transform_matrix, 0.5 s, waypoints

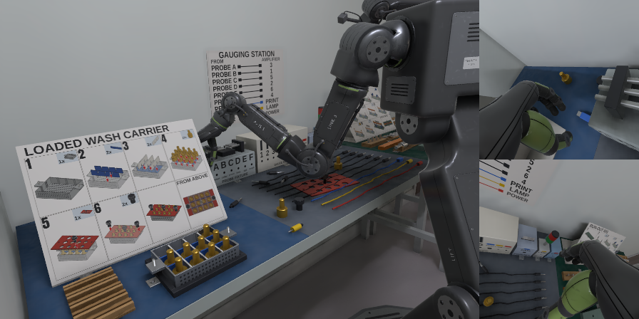R 424 51 363, 0 0 -100, 100 0 0, 96, tips 15 -12 123, 21 106 124, 4 106 125, -13 107 122, -28 104 102. L 297 627 107, 2 6 -100, -18 -98 -6, 34, tips 15 -22 124, 24 -72 125, 6 -72 125, -10 -41 66, -21 -39 59. Base. Camera -662 628 394, 95 -12 -29, -14 -99 -6
right matrix: 0.000 1.000 -0.002 0.424 1.000 0.000 -0.002 0.051 -0.002 -0.002 -1.000 0.363; gripper: 0.096; thumb: 0.015 -0.012 0.123; index: 0.021 0.106 0.124; middle: 0.004 0.106 0.125; ring: -0.013 0.107 0.122; little: -0.028 0.104 0.102
left matrix: 0.984 -0.179 0.020 0.297 -0.179 -0.982 0.062 0.627 0.009 -0.064 -0.998 0.107; gripper: 0.034; thumb: 0.015 -0.022 0.124; index: 0.024 -0.072 0.125; middle: 0.006 -0.072 0.125; ring: -0.010 -0.041 0.066; little: -0.021 -0.039 0.059
base: 0.000 0.000 0.000

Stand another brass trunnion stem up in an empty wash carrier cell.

right matrix: 0.000 1.000 -0.002 0.424 1.000 0.000 -0.002 0.051 -0.002 -0.002 -1.000 0.362
left matrix: 0.991 -0.136 0.014 0.352 -0.137 -0.988 0.065 0.790 0.005 -0.067 -0.998 0.091; little: -0.021 -0.039 0.060
